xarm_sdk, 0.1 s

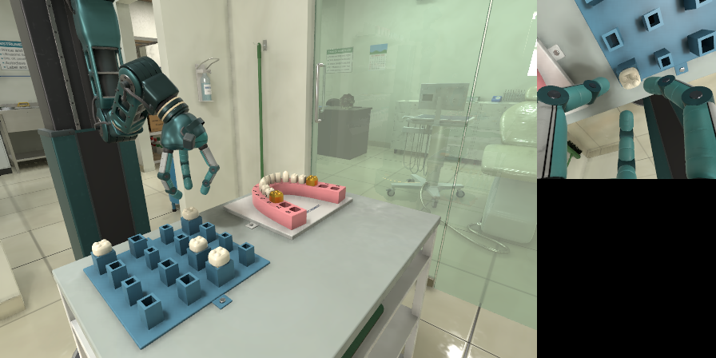R 381 -7 107, 0 1 -100, -87 -50 0, 45, tips 0 -31 153, 27 16 153, -27 15 152. Base. Camera 875 -359 321, -58 75 -32, 79 61 -2
arm.set_servo_cartesian([380.5, -6.6, 107.1, -179.7, 0.4, -59.9])
arm.set_gripper_position(261)
arm.move_thumb(0.0, -31.1, 152.8)
arm.move_index(27.1, 15.6, 152.7)
arm.move_middle(-26.6, 15.4, 152.3)
base.move(0.0, 0.0, 0.0)

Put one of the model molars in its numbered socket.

arm.set_servo_cartesian([375.5, -9.7, 81.1, -180.0, -0.1, -65.4])
arm.set_gripper_position(264)
arm.move_thumb(0.0, -31.0, 153.0)
arm.move_index(27.0, 15.9, 152.6)
arm.move_middle(-27.1, 15.9, 153.1)
